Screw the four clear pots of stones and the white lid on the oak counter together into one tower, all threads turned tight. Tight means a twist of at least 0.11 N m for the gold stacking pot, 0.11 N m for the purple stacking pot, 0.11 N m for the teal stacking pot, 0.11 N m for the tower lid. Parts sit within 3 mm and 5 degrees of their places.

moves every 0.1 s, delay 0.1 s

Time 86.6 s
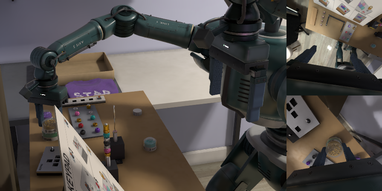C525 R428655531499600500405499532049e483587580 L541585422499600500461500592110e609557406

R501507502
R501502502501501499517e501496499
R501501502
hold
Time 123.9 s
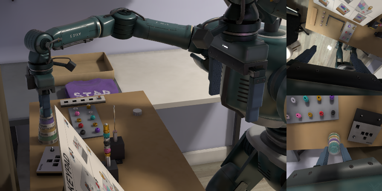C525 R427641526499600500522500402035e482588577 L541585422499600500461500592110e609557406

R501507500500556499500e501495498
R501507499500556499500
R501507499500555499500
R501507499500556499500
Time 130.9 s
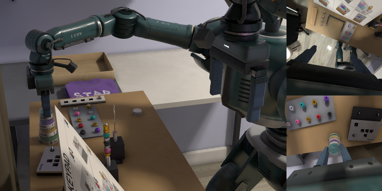C525 R427641526499600500511500401035e482587577 L541585422499600500461500592110e609557406

R498515501500552499500
R498514501500553499500
R498514502500553499500
R498514502500553498500
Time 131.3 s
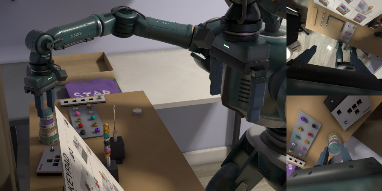C525 R427641526499600501438500422035e482586576 L541585422499600500461500592110e609557406

R498514502499552499500e500500500
R498514503499553499500e500499501
R498514503500551499500
R499514503500545499500
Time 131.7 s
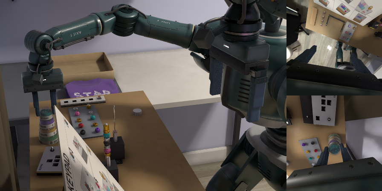C525 R427641525499600500401499487035e483584575 L541585422499600500461500592110e609557406

R499514503500537499500
R499514503500528499500
R500514502500520499500
R500514502500511499500
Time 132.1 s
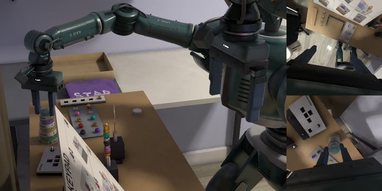C525 R427641526499600500403499526035e483584575 L541585422499600500461500592110e609557406

hold
hold
R501508502
R501503502501501499518
R501502502
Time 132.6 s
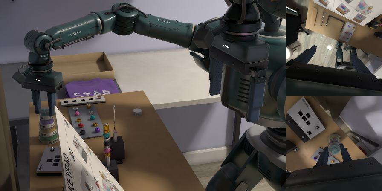C525 R427641526499600500405499532035e483584575 L541585422499600500461500592110e609557406

hold
R500500500
hold
hold
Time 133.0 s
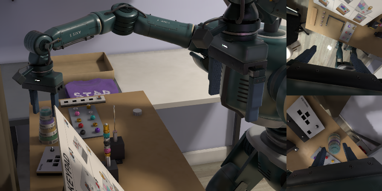C525 R427642526500600501405499532053e483584575 L540585422499600500461500592110e609557406

R500497500500497500500
R501492500500493500500
R504484503500485500500
R511480508500476500500
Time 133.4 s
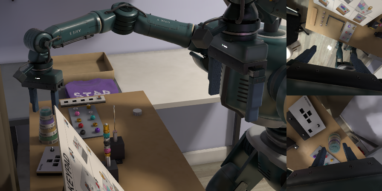C525 R428638527500600501402500521053e484582576 L540585422499600500461500592110e609557406

R524481517499467500500
R537487526500461500500
R546493532500456500500
R550498533500453499500e520499555
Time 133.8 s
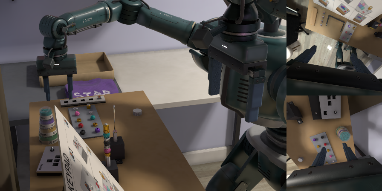C525 R439632535499600500404499474053e486579589 L540585422499600500461500592110e609557406

R552504533500452499500
R552509532500452499500
R551513532500452499500
R550516531500452499500
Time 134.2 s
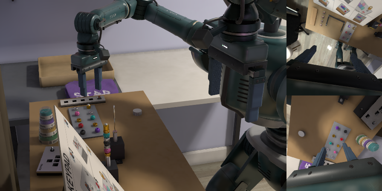C525 R461635549500600499445499416053e495581613 L540585422499600500461500592110e609557406

R551517531500452500500
R550517531500453500500
R547516530500455500500
R542517526500460499500
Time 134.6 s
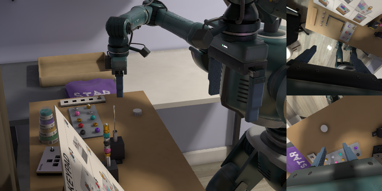C525 R482642563499600499514499401053e508592630 L540585422499600500461500592110e609557406

R529518518501473499500
R516518510500485499500
R507513504500494499500
R502507501
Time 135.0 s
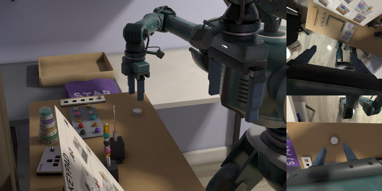C525 R493649569500600499548499412053e518600639 L540585422499600500461500592110e609557406

hold
R500501500500500500500
R500500500
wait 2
R500504500
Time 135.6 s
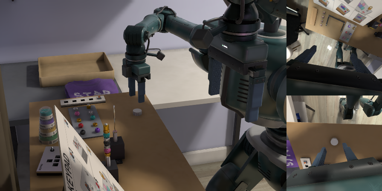C525 R493650569501600499548499412053e519601640 L540585422499600500461500592110e609557406

R500510500
R500517500501500501500
R500520499
R500519499
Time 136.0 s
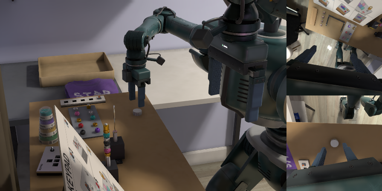C525 R493657569500600501548501412053e519602640 L540585422499600500461500592110e609557406

R500516500500500500483
R500511500
R500507500
hold
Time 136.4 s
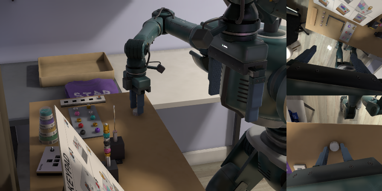C525 R493662569500600501548501412036e518602639 L540585422499600500461500592110e609557406

hold
R500500500500500500484
hold
hold
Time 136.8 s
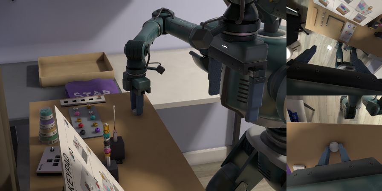C525 R493662569500600501548501412029e518602639 L540585422499600500461500592110e609557406

hold
R500500500500500500491
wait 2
R500496500500497500500
R499491500500492500500
R496480499499482500500
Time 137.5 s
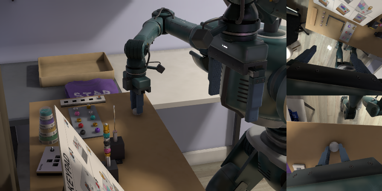C525 R493660569500600501553501415028e518602639 L540585422499600500461500592110e609557406

R492469498500472500500
R483463494500462500500e488484491
R473463489500456500500e480478485
R464467484500454500500e475474479
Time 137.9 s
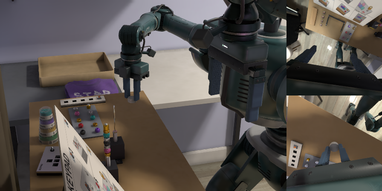C525 R488647567500600500584500446028e516599638 L540585422499600500461500592110e609557406

R458474480500453500500
R455479477499452501500
R456483474499452501500
R457485471500453501500
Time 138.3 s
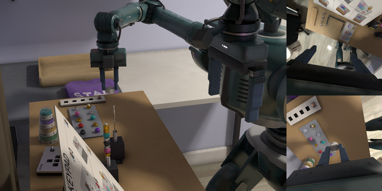C525 R470636558501600500599499514028e504589627 L540585422499600500461500592110e609557406

R457487469500453501500e474485460
R457488467499452501500e476488458
R458489466499453501500e478492456
R457490466499452502500e479495452
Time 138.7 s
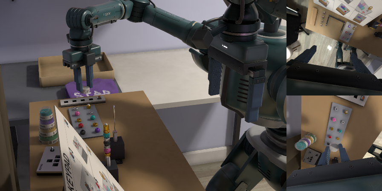C525 R451630544501600500566499575028e493583609 L540585422499600500461500592110e609557406

R457492468499452502500
R456492470500453502500
R457493474500456502500
R467499481500467501500
